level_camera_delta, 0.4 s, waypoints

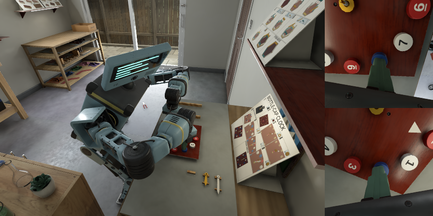R 96 694 602, 0 100 -1, 90 1 43, 0. L 45 696 804, 1 100 0, -91 1 42, 0. Base. Camera 1606, -1 59 81, 100 3 0

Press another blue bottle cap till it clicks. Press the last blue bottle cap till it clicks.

R500520499500500500501 L500505500501500501501 B500500500
